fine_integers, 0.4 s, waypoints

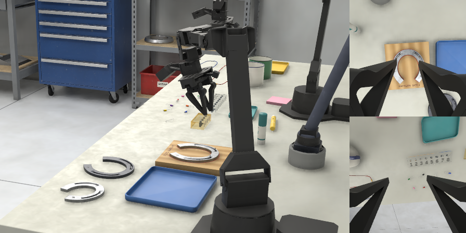R 396 -471 199, 0 -4 -100, 2 100 -4, 66. L 266 104 152, -31 2 -95, 6 100 0, 38. Camera -183 1538 631, 33 -89 -32, -93 -36 2
39557,-47085,19908,260,31408,-615,6600,26562,10439,15169,-775,-28295,-173,3779

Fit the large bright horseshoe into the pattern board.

done
